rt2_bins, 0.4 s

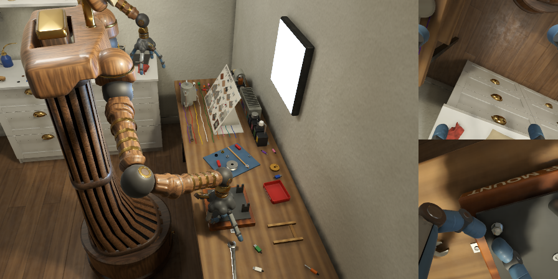R 418 -576 869, 0 0 -100, 96 30 0, 18, tips 0 -18 163, 146 0 158, 1 20 164, -145 0 159. L 327 532 1126, 0 -1 -100, -48 -87 1, 195, tips 0 110 179, 110 0 179, 0 -110 179, -110 0 179. Base. Camera 16 -1462 2166, 27 72 -64, 94 -34 2

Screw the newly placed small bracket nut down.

0 122 156 125 128 128 128 229 128 126 128 128 128 128 128 130 128 128 128 128 130 124 129 129 128 128 0 128 128 128 128 128 128 128 128 128 128 128 128 128 126 127
